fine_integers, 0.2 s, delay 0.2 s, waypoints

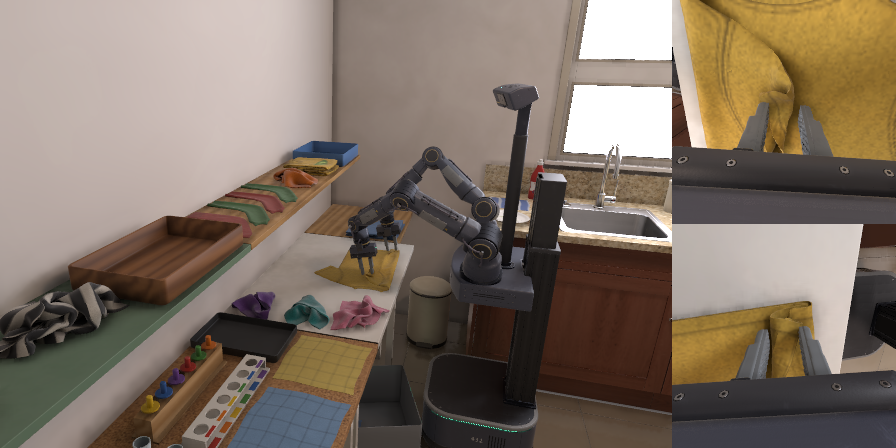R 475 -239 773, -21 -1 -98, -98 -6 21, 30. L 528 60 772, -21 -1 -98, 98 5 -21, 30. Base. Camera 120 1979 1670, 26 -91 -33, -96 -28 1
47519,-23938,77255,21685,-20428,-2170,3040,52818,5978,77245,-20530,-21708,2323,3040,0,0,0

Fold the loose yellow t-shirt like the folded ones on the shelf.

50679,-24052,77255,22402,-21104,-947,2989,55978,5865,77245,-21151,-22381,971,3040,67,-49,3
